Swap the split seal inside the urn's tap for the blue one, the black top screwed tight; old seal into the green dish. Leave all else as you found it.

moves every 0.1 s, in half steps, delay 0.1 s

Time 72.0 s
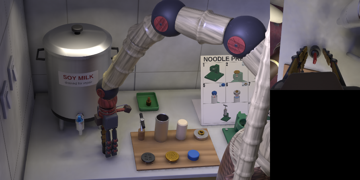C535 R485792567501600500457500590057e535635535

R504496498500500500460
R503496500500500500460
hold
hold
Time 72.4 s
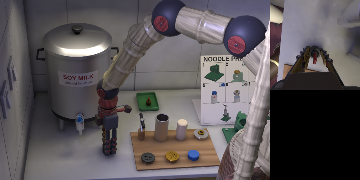C535 R485792567500600500457500590040e535635535

R503486500
R503466500500498500500
R501438498
R502414497
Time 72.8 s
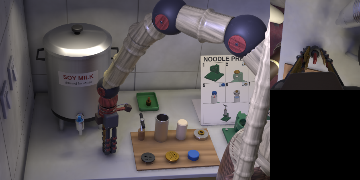C535 R485789567500600500457500590039e535632534

R502400497
R503394500498498499500
R500392500
R497392500498498499500
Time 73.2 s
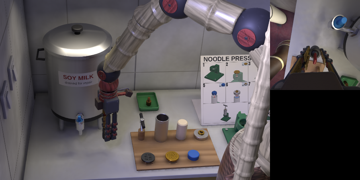C535 R485770567499600500456499590039e540617531

R483400502
R459412504500496497500
R431436507
R410468508500496500500
